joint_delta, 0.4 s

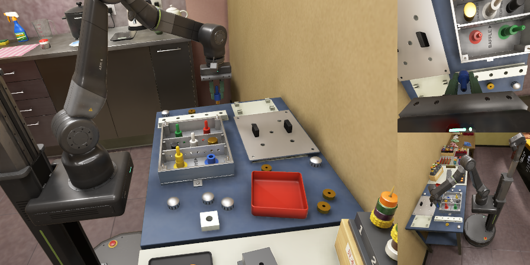R joints -32 35 80 0 65 -54, 529 217 140, 0 0 -100, -100 7 0, 24. Torso joints 501. Base. Camera 438 -750 608, 0 84 -54, 99 -7 -10

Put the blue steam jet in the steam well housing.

R589437599500465411476 B500500500
